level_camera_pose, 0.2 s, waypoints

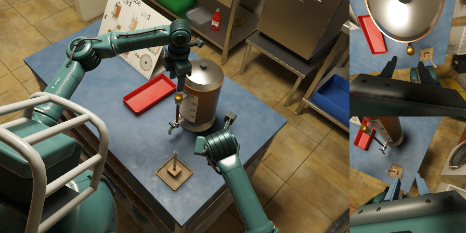R 139 782 428, 8 90 42, 98 0 -19, 40. L 32 796 706, -2 100 -3, 40 -2 -92, 55. Base. Camera 1120, 3 82 58, 100 -3 0
R535696357508590542598500481040 L508699427498600497540498408055 B500500500

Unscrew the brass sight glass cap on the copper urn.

R535695357 L509700427500600500529500404054
